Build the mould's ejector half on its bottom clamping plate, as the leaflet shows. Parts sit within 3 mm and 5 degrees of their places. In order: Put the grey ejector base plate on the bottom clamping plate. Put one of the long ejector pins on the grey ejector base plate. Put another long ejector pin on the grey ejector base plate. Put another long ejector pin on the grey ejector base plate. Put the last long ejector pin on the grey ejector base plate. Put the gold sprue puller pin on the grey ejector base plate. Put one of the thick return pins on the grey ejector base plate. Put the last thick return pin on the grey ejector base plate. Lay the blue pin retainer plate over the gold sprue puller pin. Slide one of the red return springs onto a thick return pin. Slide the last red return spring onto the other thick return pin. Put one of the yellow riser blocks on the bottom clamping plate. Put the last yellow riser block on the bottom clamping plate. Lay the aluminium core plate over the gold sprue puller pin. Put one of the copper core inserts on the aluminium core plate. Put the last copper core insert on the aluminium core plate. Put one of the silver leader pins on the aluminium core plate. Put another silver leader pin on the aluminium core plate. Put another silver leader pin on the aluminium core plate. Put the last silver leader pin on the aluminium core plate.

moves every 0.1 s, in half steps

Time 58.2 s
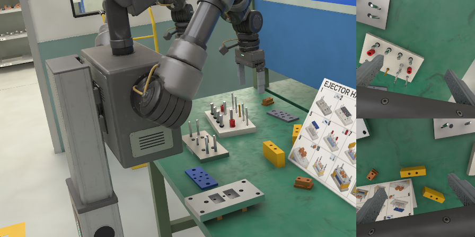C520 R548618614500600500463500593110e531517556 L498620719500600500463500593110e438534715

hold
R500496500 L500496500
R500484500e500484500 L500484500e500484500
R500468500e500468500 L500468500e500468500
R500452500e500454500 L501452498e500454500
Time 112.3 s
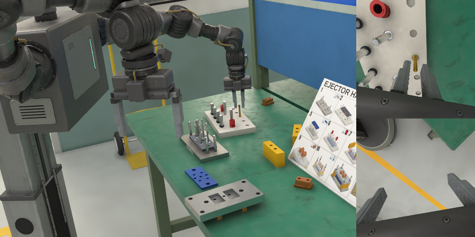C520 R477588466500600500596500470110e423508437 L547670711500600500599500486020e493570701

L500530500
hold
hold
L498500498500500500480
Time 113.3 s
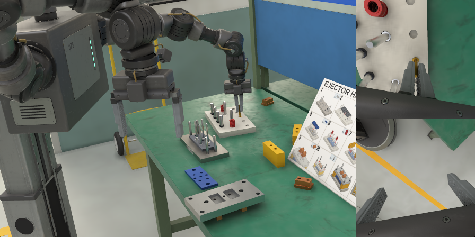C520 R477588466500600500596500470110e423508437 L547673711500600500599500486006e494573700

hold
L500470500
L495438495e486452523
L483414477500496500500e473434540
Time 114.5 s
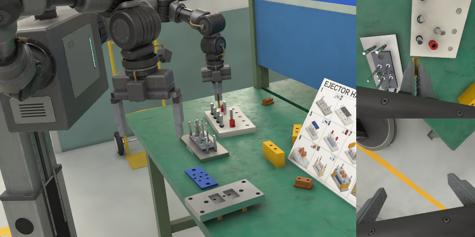C520 R477588466500600500596500470110e423508436 L523647679501600500600499501006e479557715

L427478402498486502500e514478487
L427484402500486502500e528480475
L427498404500486502500e535494471
L443536423498490502500e539516466
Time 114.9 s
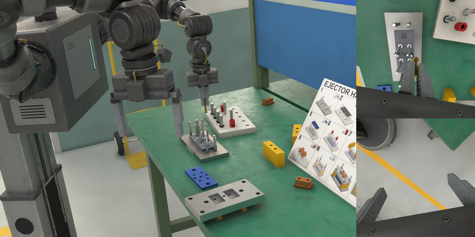C520 R477587466500600500596500470110e423508437 L509645660501600501600499510006e483554711

L459574444498492502500
L478592469
L489588486
L495572495
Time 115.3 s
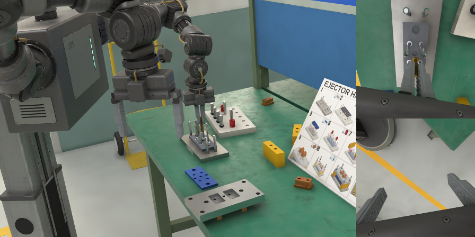C520 R477588466500600500596500470110e423508437 L505661655499600500599500512006e489562706

L498556498
L498532498
L500512500
hold
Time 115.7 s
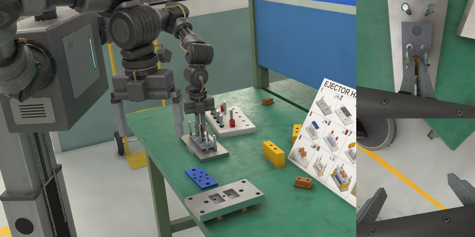C520 R477588466500600500596500470110e423508437 L504667655500600500599500512006e490567705

hold
L500500500
L500504500
L500510500
L500512500
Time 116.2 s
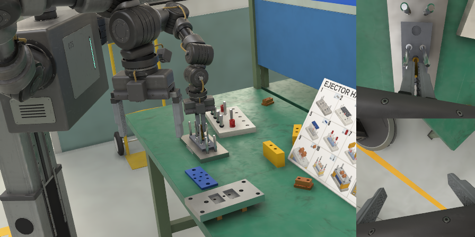C520 R477588466500600500596500470110e423508437 L505668655500600500599500512006e490568705

L500514500
L498510498
L498506498
hold
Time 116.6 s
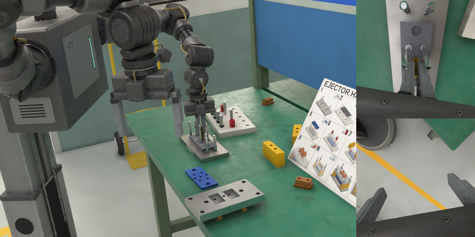C520 R477588466500600500596500470110e423508437 L504670654500600500599500512006e490569704

hold
hold
L500498500500500500511
hold
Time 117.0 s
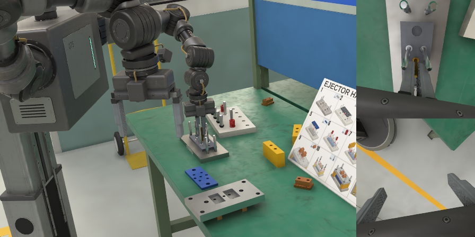C520 R477588466500600500596500470110e423508437 L504670654500600500599500512006e490569704

hold
hold
L500496500
L500474500
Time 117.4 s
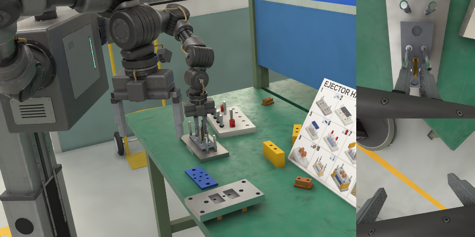C520 R477588466500600500596500470110e423508437 L504670654500600500599500512017e490569704

L500448500
L500420500
L503404506
L519410525500500500500
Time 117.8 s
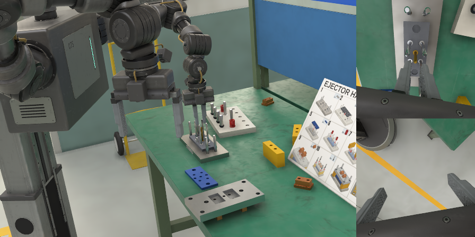C520 R477588466500600500596500470110e423508437 L505657655500600500599500512017e489562707

L535432548500500500503
L551472570
L562506580500500500505
L565530586
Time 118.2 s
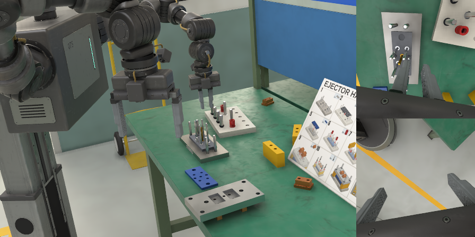C520 R477588466500600500596500470110e423508437 L514649666500600500599500512022e482558713

L564534584e489508508
L565534586e499504504
L566532583500500500503e507510495
L564532582e514512489
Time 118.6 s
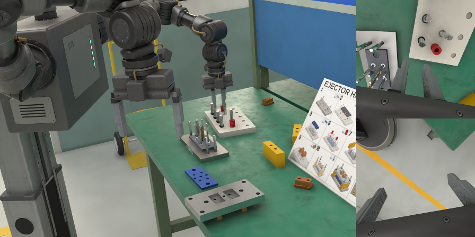C520 R477587466500600500596500470110e423508436 L526655683499600499599501512025e481559713

L559534579
L549526566502500498500
L537520548
L519510525
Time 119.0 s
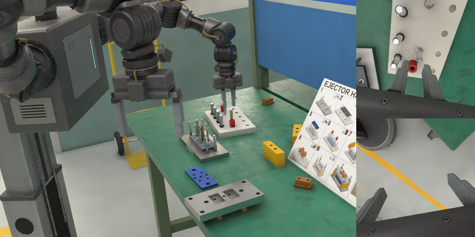C520 R477588466500600500596500470110e423508437 L536661696499600499599501512025e485562711

hold
hold
hold
hold
